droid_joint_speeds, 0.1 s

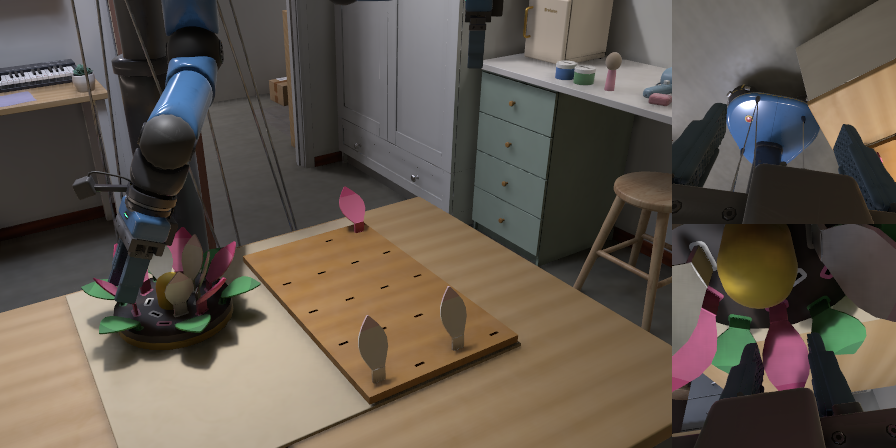R joints 76 -4 91 -24 -77 -112, 83 -595 81, -34 -27 -90, 63 -78 0, 40. L joints -22 32 82 0 -113 21, 571 22 279, 0 0 -100, 0 -100 0, 94. Torso joints 836. Base. Camera 552 -1325 581, -18 87 -45, 98 19 -3

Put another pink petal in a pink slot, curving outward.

[-0.01, 0.01, -0.02, 0.00, 0.00, 0.01, 0.40, 0.00, 0.00, -0.01, 0.00, 0.00, 0.00, 0.00, 0.000, 0.000, 0.000, 0.00]
